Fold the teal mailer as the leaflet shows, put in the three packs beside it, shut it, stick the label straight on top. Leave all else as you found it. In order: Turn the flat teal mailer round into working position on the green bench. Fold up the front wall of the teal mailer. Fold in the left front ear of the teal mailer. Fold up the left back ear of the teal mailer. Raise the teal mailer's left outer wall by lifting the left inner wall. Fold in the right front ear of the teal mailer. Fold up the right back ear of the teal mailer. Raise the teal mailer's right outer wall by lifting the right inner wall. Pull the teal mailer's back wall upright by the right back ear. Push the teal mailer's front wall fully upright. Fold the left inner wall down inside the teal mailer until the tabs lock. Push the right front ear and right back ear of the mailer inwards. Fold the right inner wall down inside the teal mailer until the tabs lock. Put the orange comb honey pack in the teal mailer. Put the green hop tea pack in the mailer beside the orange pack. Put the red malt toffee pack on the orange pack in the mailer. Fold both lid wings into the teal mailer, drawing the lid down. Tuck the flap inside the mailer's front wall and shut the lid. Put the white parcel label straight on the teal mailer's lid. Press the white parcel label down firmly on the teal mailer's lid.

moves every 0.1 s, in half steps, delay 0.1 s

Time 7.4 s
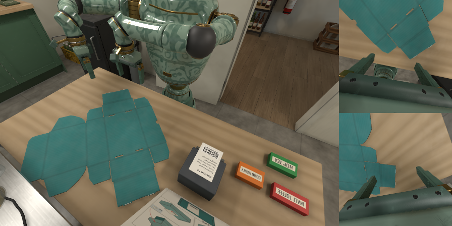C548 R409607409505599487443514581110e380557485 L459609399500600500414501551110e523551367

R496486518514524504500e504484488
R497486516511520502500e504484492
R498488511510516503500e502486495
R497490510508514504500e502494493
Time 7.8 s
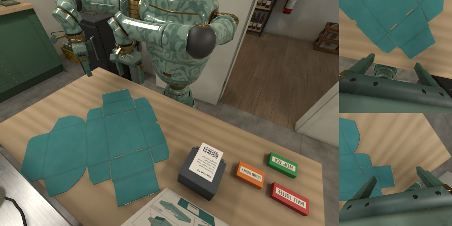C548 R407605412501600496458504591110e381554483 L459609399500600500414501551110e523551367

R498494507505510502500e501494497
R499494504503506501500
hold
hold
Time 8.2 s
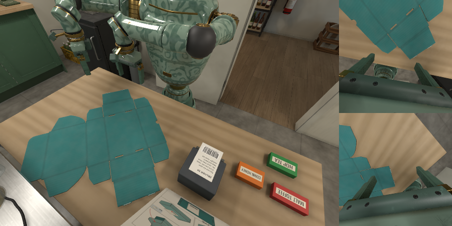C548 R407603414500600500465500594110e381552482 L459609399500600500414501551110e523551367

hold
R514520461500500500460 L516502461500508500460
R526540423500500500460 L532506421500514500460
R532548404502500499460 L540510402501516502460
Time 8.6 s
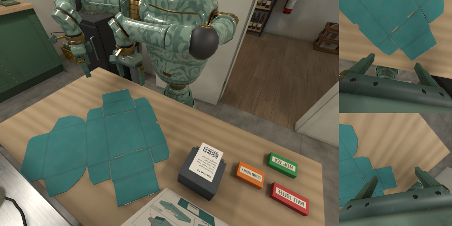C548 R409606408500600500465500594087e382553478 L461609394501600499416501554096e525552366

R530548409500498500460 L539510404500518500460
R525552426498498501460 L535508412500518500460
R520558442498500501467 L535506412498518501460e549530483
R514568466 L538508407498518501460
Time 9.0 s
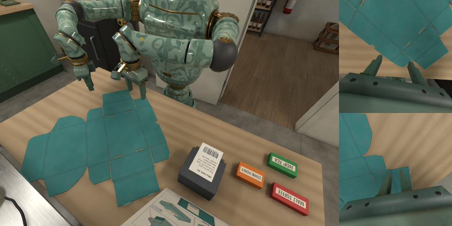C548 R415618390500600501464499593008e389558459 L469611373500600500424500565068e539557360

R504570488 L538508407500516500460
R500544500 L536508409500516500470
L537508411497518499500
L538508408498518501500
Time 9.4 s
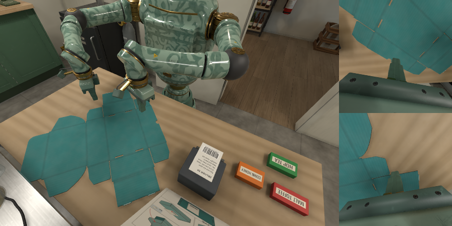C548 R416629387500600500464500593000e391566455 L478613352500600501434500575000e548563358

L536508407498516501500
R500500500 L536508407498518501500
L536508409498518501500
L536508409498516501500
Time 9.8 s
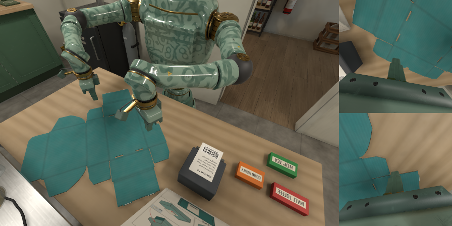C548 R416629387500600500464500593000e391566455 L486615331500600500444500583000e552567357

L535510412498518501500
L528520427498518501500
L520534447497518499500
L509552471497518499500
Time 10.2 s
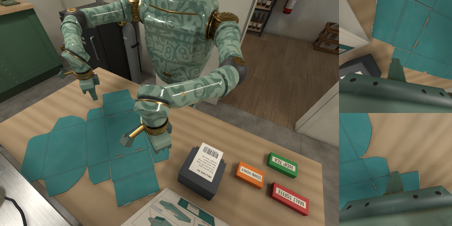C548 R416629387500600500464500593000e391566455 L493619314500600501456499590000e550570357

L501562491498516501500
L496540501
L499512503498502501500
hold
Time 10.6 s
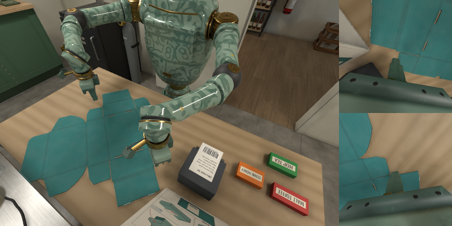C548 R416629387500600500464500593000e391566455 L494629311500600500464500593000e548576358

hold
hold
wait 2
L499496503
hold
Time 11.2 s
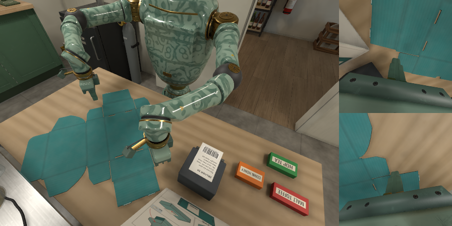C548 R416629387500600500464500593000e391566455 L494629311500600500464500593000e548576358

hold
hold
R503518497 L502516499
R504538492 L501532497
R503540490 L501538497
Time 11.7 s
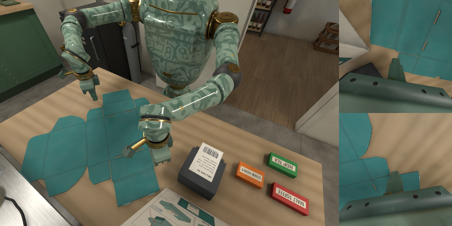C548 R416631387500600500464500593000e391567455 L494630311500600500464500593000e548576359

R502530495 L499532498
R502524499 L502524499
R501520502 L501518502
R500512500 L500516500
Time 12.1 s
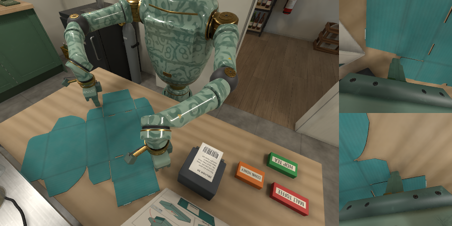C548 R416638385500600500464500593000e393572453 L494638311500600500464500593000e547580359

L500516500
hold
L500504500
hold
hold
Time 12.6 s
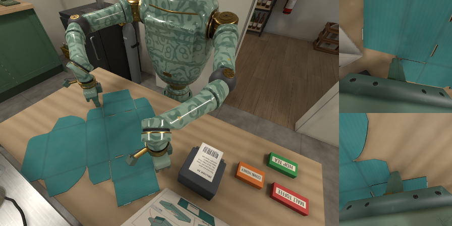C548 R416639385500600500464500593000e393572453 L494640311500600500464500593000e546581360

R508504497 L492504503
R513502495 L488502508
R508502497500496500500 L489502517
R497502503500492500500 L498502524
R486502507500490500500 L503502539
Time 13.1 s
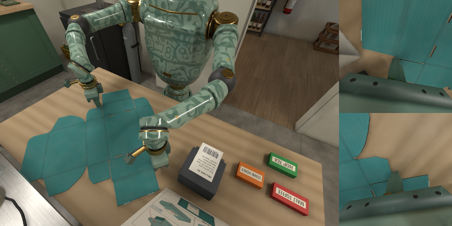C548 R417639385500600500463500593000e393572452 L493640312501600499464501593000e546581360

R478502510501488497500 L506502553
R474502511501484497500 L506502561
R472502512500482500500 L506502566
R469502509500482500500 L507502569
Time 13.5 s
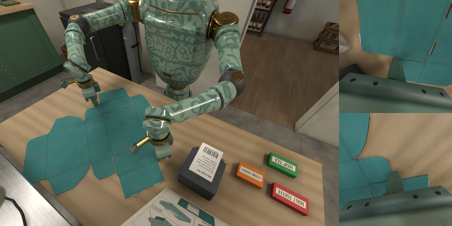C548 R413639386501600501455500589000e392573455 L495640321500600498464502593000e556583359

R468502507500480500500 L508502573
R472502503500478500500 L509502575
R473502503500478500500 L509502575
R472502499500478500500 L508502578
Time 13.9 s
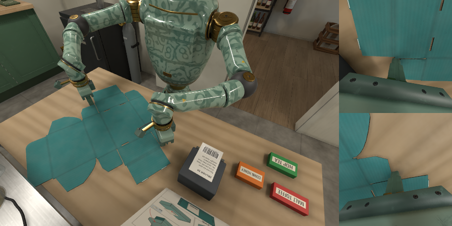C548 R406639388500600500442500581000e390574458 L497640335500600498464502593000e565583359

R473502497500478500500 L507502576
R477502493500478500500 L507502574
R479502488500478500500 L505502570
R482502485500480500500 L505502568
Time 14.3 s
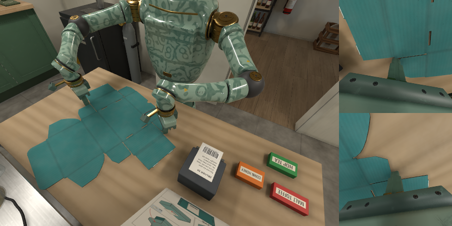C548 R401639387500600500429500570000e390575458 L499640350500600498464501593000e570583359

R485502482500480500500 L505502564
R488502479500478500500 L504502560
R490502478499480498500 L504502554
R494502477499484498500 L502502544
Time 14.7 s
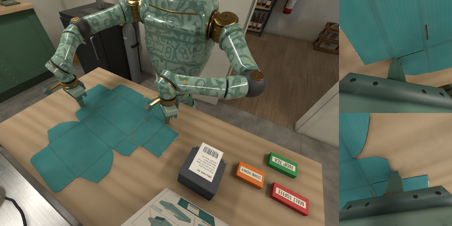C548 R397639384500600501419499558000e392576455 L500640363500600499464501593000e572583360

R495500480500488500500 L502500531
R495490487 L505488520
R495476493 L505474509
R500460500 L501462502
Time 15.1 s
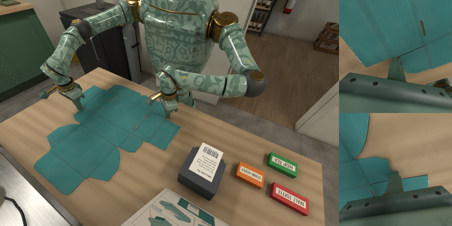C548 R396639380500600501414500550000e394576452 L501639370500600500464500593000e572582359

R508454504 L495456498
R507470502 L493470498
R503492501500498500500
hold
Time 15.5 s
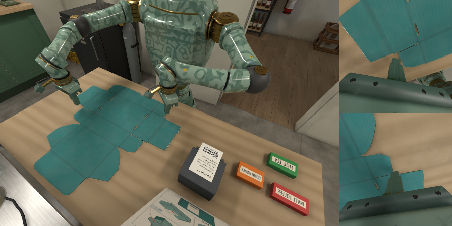C548 R396631380500600500414500551000e393572452 L500632370500600500464500593000e572577358

R500498500500500500500
R506496500500500500540 L499498504500502500500
R540488499500500500540 L489492523500514500500
R575480497500502500540 L475486545500528500500
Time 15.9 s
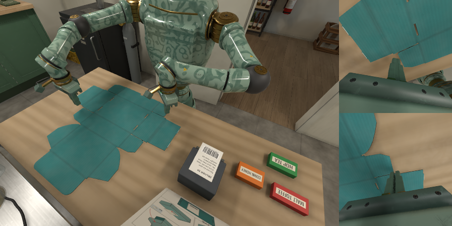C548 R397631380500600500413500550018e393572452 L500632370500600500465500594000e571577358

R590480496500502500540 L470482555502534499500
R590484498500500500540 L469482557502534499500
R586492498500500500520 L470486555502534499500e451504500
R582502497 L471490552502532499500
